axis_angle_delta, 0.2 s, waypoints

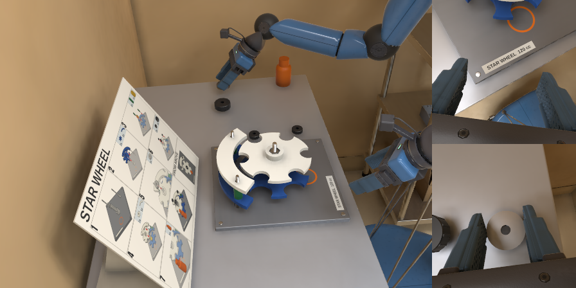R 625 -405 889, 64 1 -77, 2 -100 0, 43. L 350 132 967, 50 -40 -77, -62 -78 0, 80. Base. Camera 656 755 1611, 0 -76 -65, -100 5 -7

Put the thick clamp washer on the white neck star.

right position: -1.0 4.7 1.9; rotation: -0.08 0.20 0.98 4.6; gripper: 3.3
left position: 0.0 0.1 0.0
base: 0.0 0.0 0.0
